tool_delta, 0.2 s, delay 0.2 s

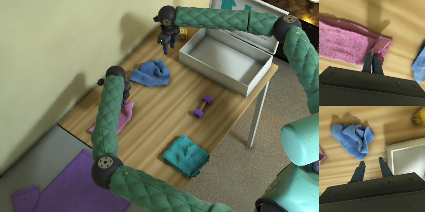R -15 1508 1399, 0 100 0, 60 0 80, 41. L -237 1619 1168, 1 100 2, 54 -2 84, 5. Base. Camera 1670, -3 81 58, 100 4 0

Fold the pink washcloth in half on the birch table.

R500500500 L500515523502500500502 B500500500
